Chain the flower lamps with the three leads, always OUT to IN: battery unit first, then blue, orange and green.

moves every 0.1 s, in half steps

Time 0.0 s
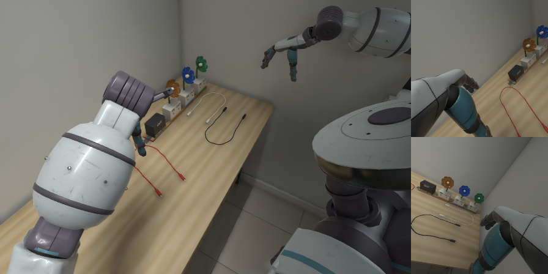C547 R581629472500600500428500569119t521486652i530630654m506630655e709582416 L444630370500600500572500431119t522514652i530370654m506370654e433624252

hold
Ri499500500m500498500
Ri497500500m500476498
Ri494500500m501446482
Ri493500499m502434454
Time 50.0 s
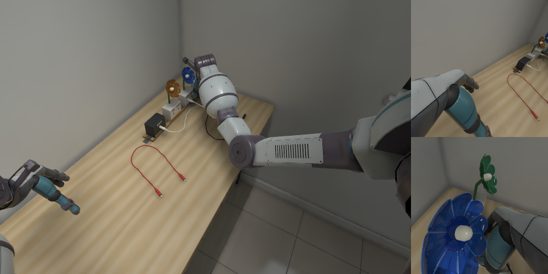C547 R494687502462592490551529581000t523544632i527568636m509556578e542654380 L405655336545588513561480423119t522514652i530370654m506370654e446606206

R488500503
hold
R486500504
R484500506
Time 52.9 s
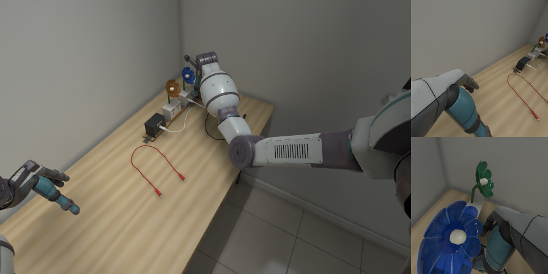C547 R496683502462592491551529581013t524534633i526581635m508554592e543654380 L404655336545588513561480423119t522514652i530370654m506370654e446606206

R542476484
R546482479500504500500
R548482475502514499500m500500501
R553478467503528498500
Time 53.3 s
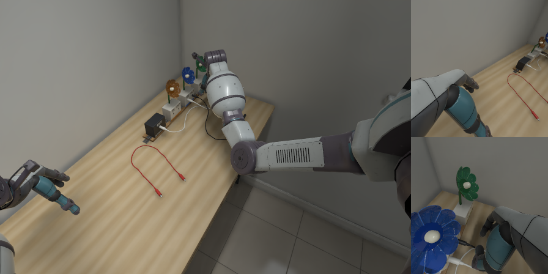C547 R505679498462592493554529579013t524535633i526581635m508554592e545659375 L405655336545588513561480423119t522514652i530370654m506370654e446606206

R558470461506544494500
R564468455509558492500
R569478452509566489500
R571492451510568486500e495518456
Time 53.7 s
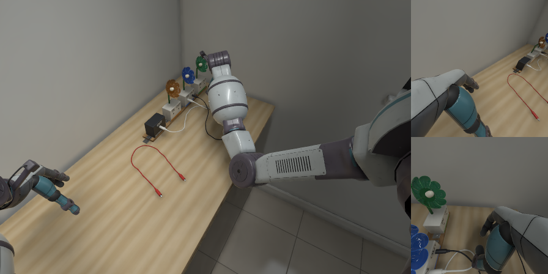C547 R518673490466593512580522556012t524535633i526581635m508554593e543663365 L405655336545588513561480423119t522514652i530370654m506370654e446606206

R570504454507570486500e518526476
R570512454506570484500e523522487
R569520456503570483500e516514492
R567524456503570483500e509508496
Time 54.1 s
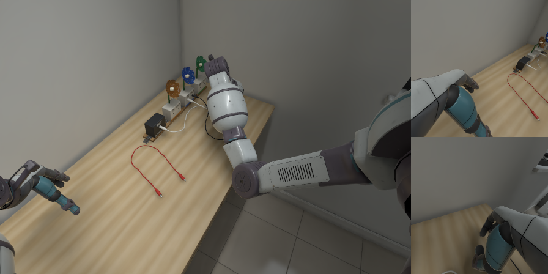C547 R533675482483594529598513514012t524535633i526581635m508554593e546667360 L405655336545588513561480423119t522514652i530370654m506370654e446606206

R565538457501568483500e507506500
R563550458499566484500
R556554465497558485500
R546550472497548488500
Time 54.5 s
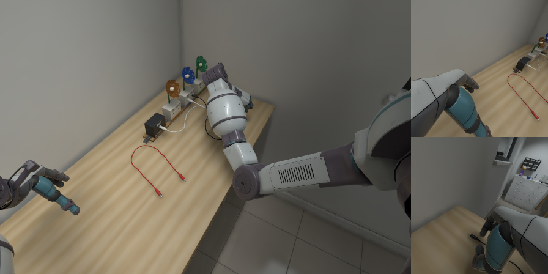C547 R546684473506595532595504470012t524535633i526581635m508554593e546668359 L404655336545588513561480423119t522514652i530370654m506370654e446606206

R531534482496532491500e488490503
R513516491497516495500
hold
R500500500
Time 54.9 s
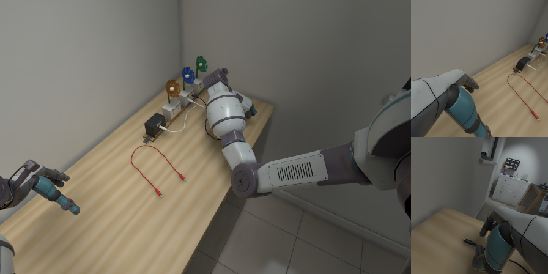C547 R551688471514595529590500457012t524535633i526581635m508554593e545667360 L404655336545588513561480423119t522514652i530370654m506370654e446606206

hold
R504502502
R511514509
R519528518500502500500
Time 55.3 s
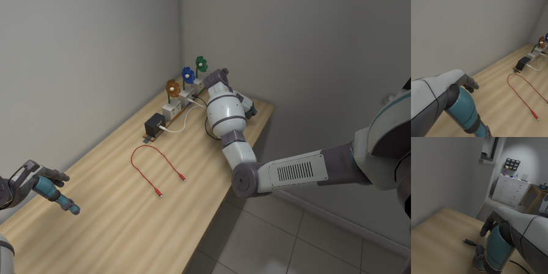C547 R552689472514595529590500457012t524535633i526581635m508554593e545667360 L405655336545588513561480423119t522514652i530370654m506370654e446606206

R520534523
R517532518500502500500e497496507
R511528512e493496500
R505522504
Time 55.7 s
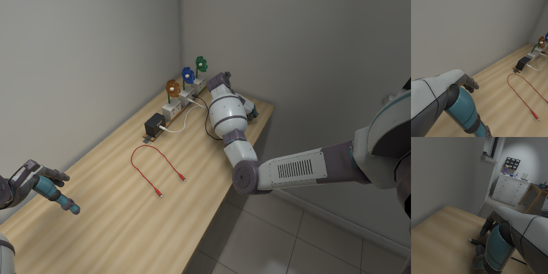C547 R555696475514595529590500456012t524535633i526581635m508554593e546667362 L405655336545588513561480423119t522514652i530370654m506370654e446606206

R503520501
R500518500
R500514500
hold
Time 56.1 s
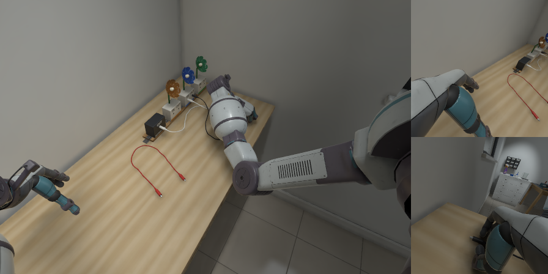C547 R555699476514595529590500456012t524535633i526581635m508554593e546667362 L405655336545588513561480423119t522514652i530370654m506370654e446606206

hold
R500506500
R500508500t500500501
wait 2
Rt500502501i500497500
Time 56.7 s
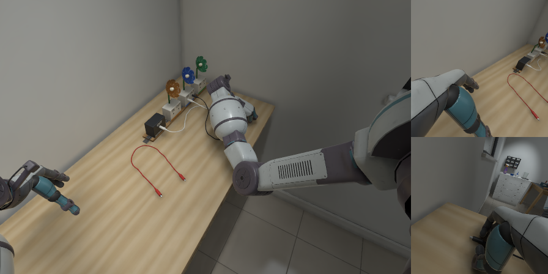C547 R555699475514595529590500456012t524535633i526581635m508554593e546667362 L405655336545588513561480423119t522514652i530370654m506370654e446606206

R500504500t500504500i501495500
hold
Ri501495500
Rt499502501i500495500
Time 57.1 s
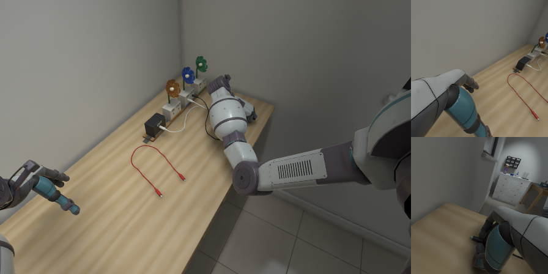C547 R555699476514595529590500456006t525539632i527575635m508554593e546667362 L405655336545588513561480423119t522514652i530370654m506370654e446606206

hold
Rt499502501i500495500
Rt500503500i501495500
Rt500504500i501495500
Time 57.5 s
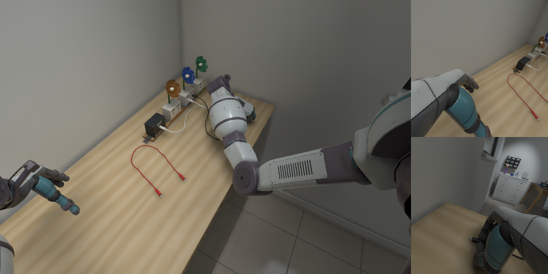C547 R555699475514595529590500456001t525541633i527570635m508554593e546667362 L405655336545588513561480423119t522514652i530370654m506370654e446606206

Rt500504500i501495500
Rt500502499i500497498m500500499
Rt500509496i501491494m500500496
Rt502515492i503486490
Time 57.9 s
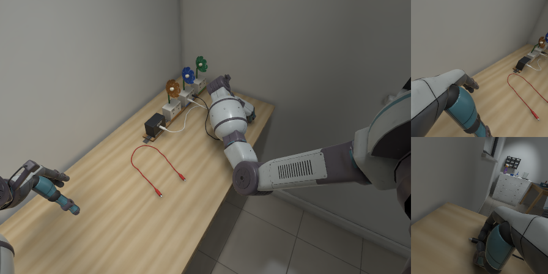C547 R555699475514595529590500456000t525542632i528567634m508554591e546667362 L405655336545588513561480423119t522514652i530370654m506370654e446606206

Rt502517492i503485490m500500496
R500500500t502518492i503484491m500500496
R500494500m500500496
R500478500m500500496
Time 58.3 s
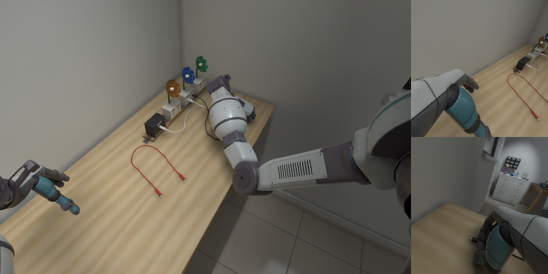C547 R555699475514595529590500456000t525544633i529567635m508554586e546667362 L405655336545588513561480423119t522514652i530370654m506370654e446606206

R497460499500498500500t501513493i501487492m500500496
R482450495501488502500t501509496i501490495m500500496e500502493
R465452487502474506500t501507497i498493496m501500496e519518485
R440454478501456509500m501500496e538534475
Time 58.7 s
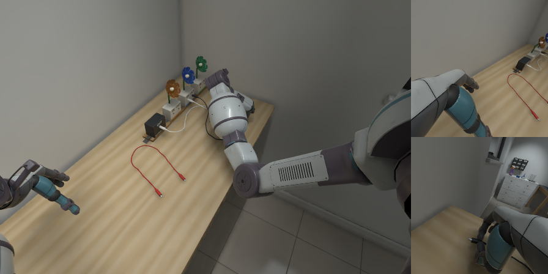C547 R550689474508595531594503467000t524543633i529567636m509555581e547668360 L404655336545588513561480423119t522514652i530370654m506370654e446606206

R419456472501442512500t502509495i499491495m500501497e542538470
R405466469497434514500t502511494i501489493e541536468
R401476467497430517500t503513493i502488492e544534476
R400484468496428515500t503515492i503486491e536528478
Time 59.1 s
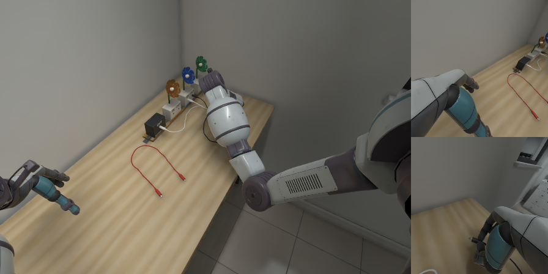C547 R530683467487595529599511511000t524543633i527567635m509556578e555675355 L404655336545588513561480423119t522514652i530370654m506370654e446606206

R401488470494428516500t503516492i503485490e522518478
R399492471491428516500t503517491i504484489e508510483
R399496474491428516500e504506488
R396508473490428514500e503504493
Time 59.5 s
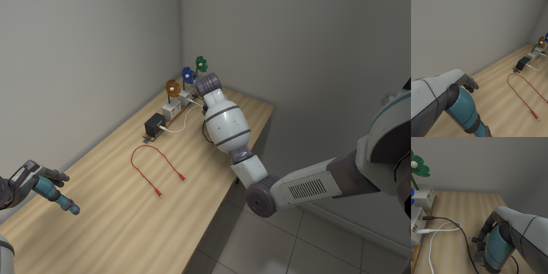C547 R509681461469594512581520556000t525543632i527567635m509556578e558678352 L405655336545588513561480423119t522514652i530370654m506370654e446606206

R395514476489430512500e501500502
R399522481489436509500
R406526488489446509500
R422524502493464507500
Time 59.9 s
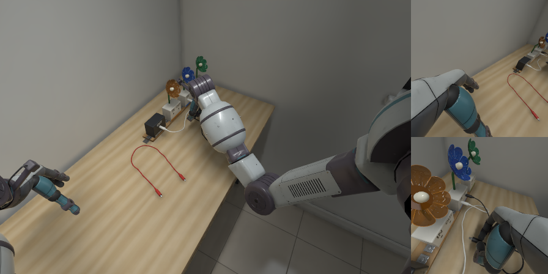C547 R490686456464593490551528581000t525543632i527567635m509556578e557677353 L405655336545588513561480423119t522514652i530370654m506370654e446606206

R440518511496480505500
R467510512
R486502507
hold
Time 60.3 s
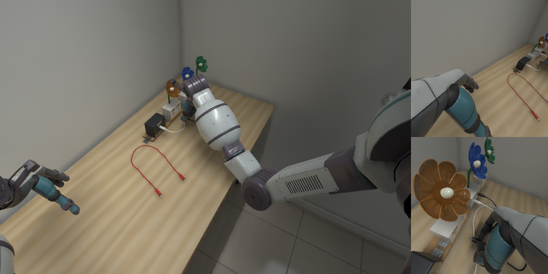C547 R483687458463592488546530584000t525543632i527567635m509556578e554675356 L404655336545588513561480423119t522514652i530370654m506370654e446606206

Rt502513494i503487492
R502502499501500502500t502509496i502491494m500501499
Rt501507497i501493496
hold
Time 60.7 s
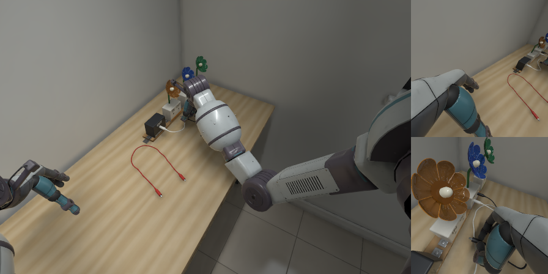C547 R484688458463592488546530584000t525543633i527568636m509556577e555675356 L405655336545588513561480423119t522514652i530370654m506370654e446606206

Rm500500501
hold
R491498504500502500500
R474498512500506500500
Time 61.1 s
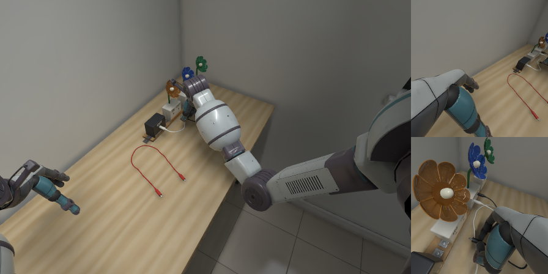C547 R482687459462592488547530583000t525543633i527568636m509556578e554675356 L405655336545588513561480423119t522514652i530370654m506370654e446606206

R465498516500508500500
R468500514500508500500
R479498509501506502500
hold
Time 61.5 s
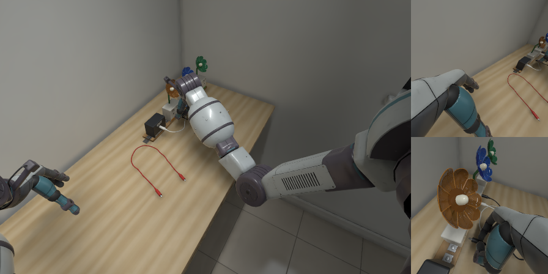C547 R477687461462592490550530581000t525543633i527568636m509556578e549671358 L404655336545588513561480423119t522514652i530370654m506370654e446606206

hold
hold
hold
R495502503499500498500
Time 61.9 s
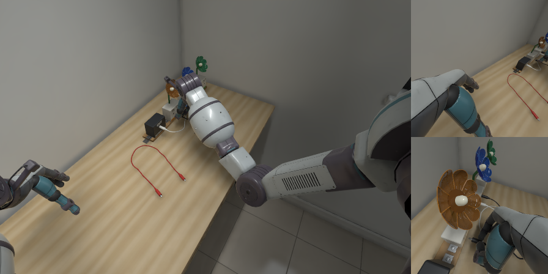C547 R477687461461592490551530581000t525543633i527568636m509556578e549671358 L405655336545588513561480423119t522514652i530370654m506370654e446606206

R490502507498498497500
R488500508
R492502506
R494502502
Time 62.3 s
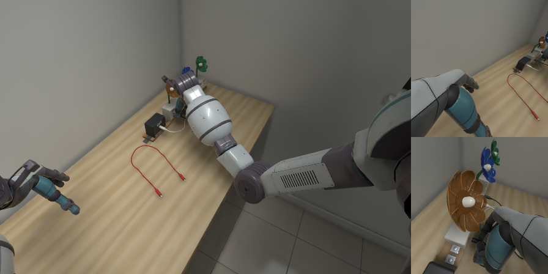C547 R475688462463592489550530581000t525543633i527568636m509556578e548669360 L404655336545588513561480423119t522514652i530370654m506370654e446606206

R494498502
R494498502
R492500503
R492502503t502509496i502490494
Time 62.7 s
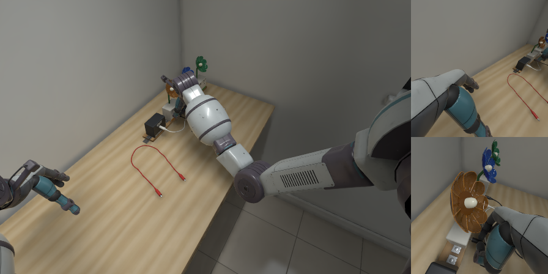C547 R474687463463592489550530581000t524543633i527568636m509556578e547669360 L405655336545588513561480423119t522514652i530370654m506370654e446606206

R491500504t502511495i502489493
R491500504t503513494i503487492
Rt503514493i503485491
R491502501t503516492i503484489
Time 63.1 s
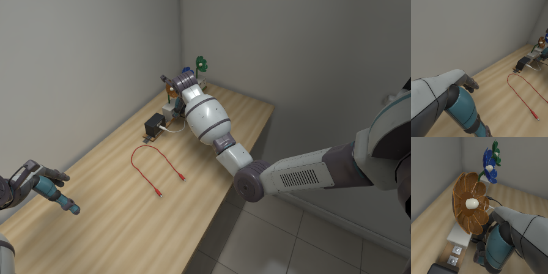C547 R474687463463592489551530581000t524544633i529568636m509556578e547668360 L405655336545588513561480423119t522514652i530370654m506370654e446606206

R489500502i502482488
R488500501t504516492
R489500502
R489502502
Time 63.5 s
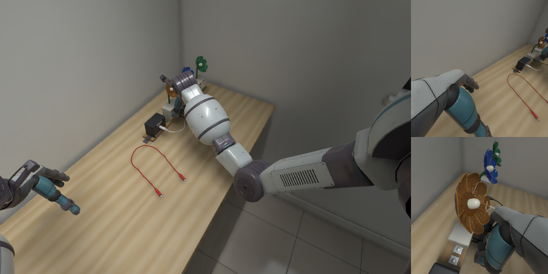C547 R473687463463592489550530581000t523544633i527568636m509556578e547668360 L405655336545588513561480423119t522514652i530370654m506370654e446606206

hold
R488502503
hold
R488500503
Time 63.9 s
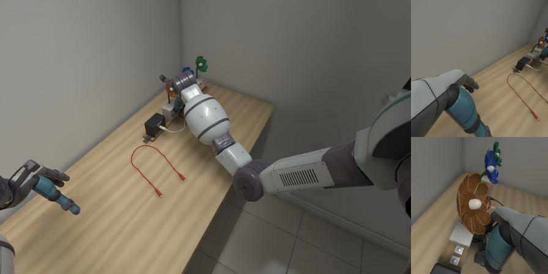C547 R473687463462592489550530581000t523544633i527568636m509556578e546668361 L405655336545588513561480423119t522514652i530370654m506370654e446606206

R489502505
hold
R489500502
R488500503
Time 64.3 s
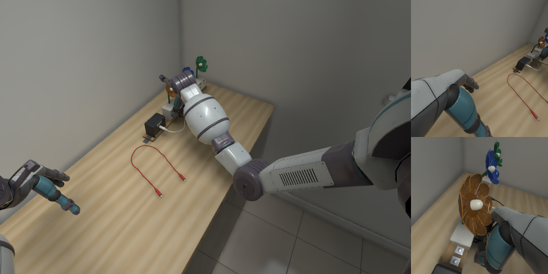C547 R472687464463592489551530581000t523544632i527568636m509556578e546668361 L405655336545588513561480423119t522514652i530370654m506370654e446606206

hold
R486500504
R486500504
hold
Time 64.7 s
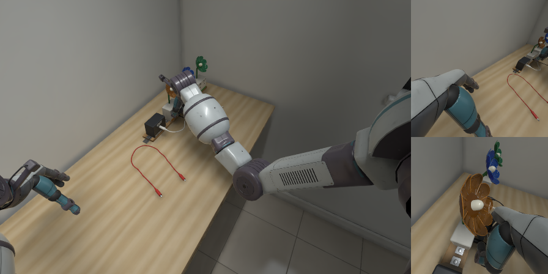C547 R472687464463592489551530581000t522544632i527568636m509556578e546667361 L405655336545588513561480423119t522514652i530370654m506370654e446606206

Rt504516492i504483489
R489500502
R493500500
R497500499
R501500497
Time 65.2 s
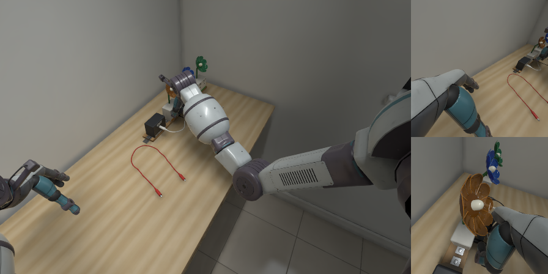C547 R472687464462592489550530581000t522544632i527568636m509556578e546667361 L405655336545588513561480423119t522514652i530370654m506370654e446606206

hold
R499500498
hold
hold
Rt502509496i502491495
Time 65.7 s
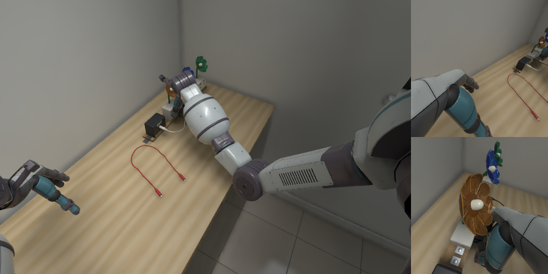C547 R472687464463592489550530581000t523544632i527568636m509556578e546668361 L405655336545588513561480423119t522514652i530370654m506370654e446606206

Rt500501500i500499500
R498500501t500499500i500501500
Rt500499500
Rt500498500i500501500
Ri500501500
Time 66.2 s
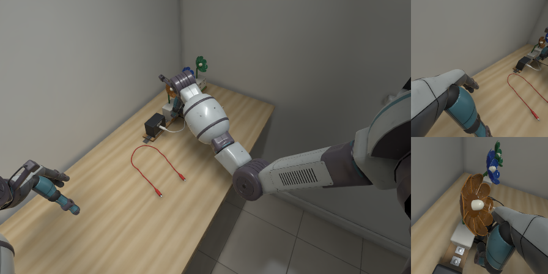C547 R472687464463592489550530581001t522542633i527570636m509556578e546667361 L405655336545588513561480423119t522514652i530370654m506370654e446606206

Rt500494500i499505499m500500501
Rt501492501i498512499m500499506
Rt501492501i498512499m500500507
Rt501496500i499507500m500500507
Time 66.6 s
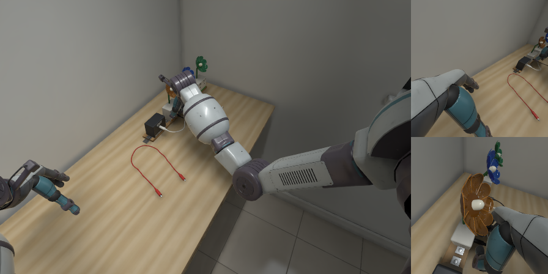C547 R472687464463592489550530581014t523534634i526581635m509556584e546667361 L405655336545588513561480423119t522514652i530370654m506370654e446606206

Rt501500500i500501500m500500507
Rm500499506e493496493
Rm500499505e472490476
R499498498t500501500m500499503e453482459
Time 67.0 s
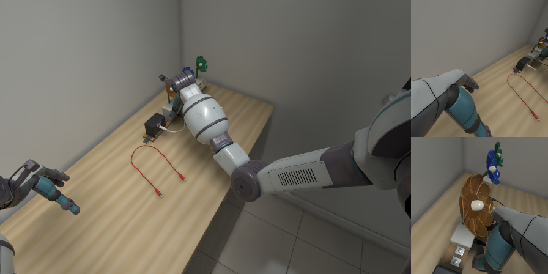C547 R472687464462592489550530581013t524535633i526581635m509555592e544667359 L405655336545588513561480423119t522514652i530370654m506370654e446606206

R498500497e445476453
Re443470454
Re444466456
Re446466459
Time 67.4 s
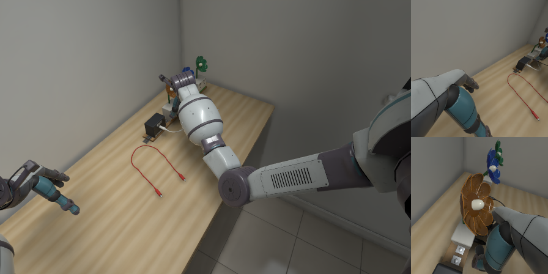C547 R472687464462592489550531581012t524535633i526581635m509554593e533661350 L404655336545588513561480423119t522514652i530370654m506370654e446606206

R499500498e462474472
Re483488485
hold
hold
hold
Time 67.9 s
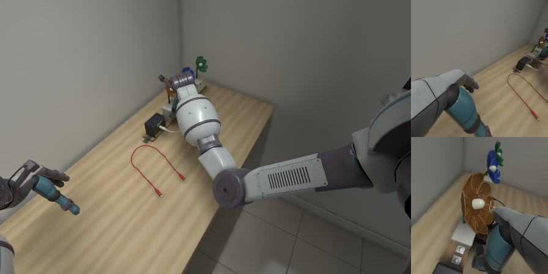C547 R472687464463592489550530581012t524535633i526581635m509554593e528658346 L405655336545588513561480423119t522514652i530370654m506370654e446606206

Re487490492
Re468474481
Re455462472
Re454456471
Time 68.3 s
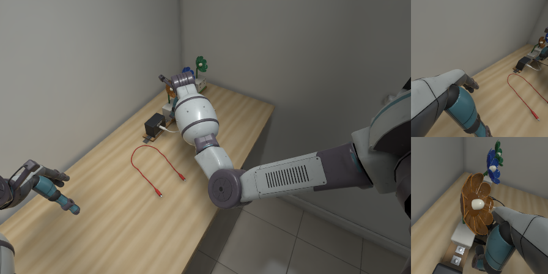C547 R472687464462592489550530581012t524535633i526581635m509554593e523654343 L405655336545588513561480423119t522514652i530370654m506370654e446606206

Re456456474
hold
Re487486492
hold
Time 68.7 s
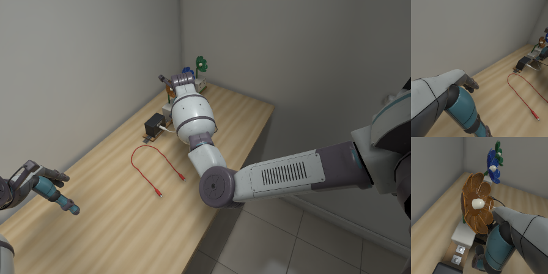C547 R472688464463592489551530581012t524535633i526581635m509554593e518648340 L405655336545588513561480423119t522514652i530370654m506370654e446606206

hold
R499500498
hold
hold
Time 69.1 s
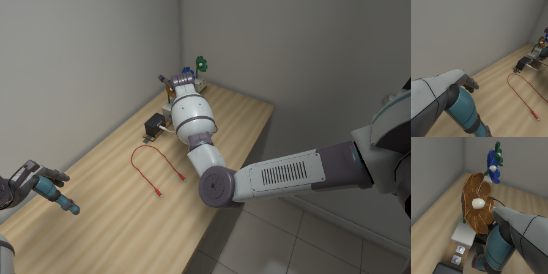C547 R472687464463592489551530581012t524535633i526581635m509554593e517647339 L405655336545588513561480423119t522514652i530370654m506370654e446606206

R501500502e522524514
Re542546527
Re558556536
R501500502e558550541
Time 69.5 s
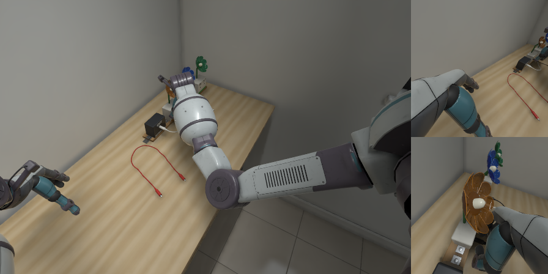C547 R472687464463592490551529581012t524535633i526581635m509554593e524654343 L405655336545588513561480423119t522514652i530370654m506370654e446606206

Re560546544
Re561544548
Re562540550
R501500502e563534554
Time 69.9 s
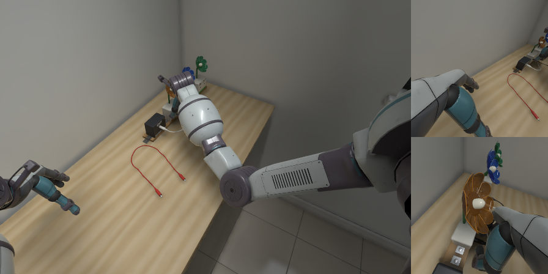C547 R472687464463593490551529581012t524535633i526581635m509554593e536663352 L405655336545588513561480423119t522514652i530370654m506370654e446606206

Re564528556
R501500502498500501500e556520552
R501500502e534510533
hold
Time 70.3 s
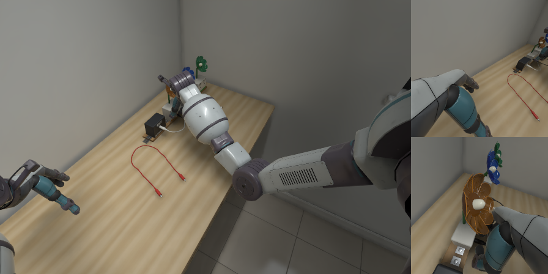C547 R472687464464593490551529581012t524535633i526581635m509554593e546667361 L405655336545588513561480423119t522514652i530370654m506370654e446606206

hold
hold
hold
R514482500
